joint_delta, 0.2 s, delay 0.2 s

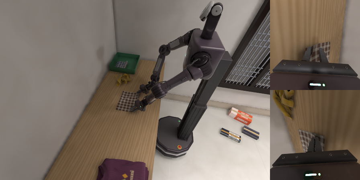R joints 53 13 -130 65 5 -50 35, 511 -71 32, 72 1 -70, -70 -1 -72, 2. L joints 55 20 -131 67 -1 -56 35, 515 177 31, 71 19 -68, 70 -7 71, 27. Torso joints 937. Base. Camera 332 998 1145, 14 -70 -70, -98 -22 2

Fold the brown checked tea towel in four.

R511513501531499487496528 L511512497530503486498500 B500500500
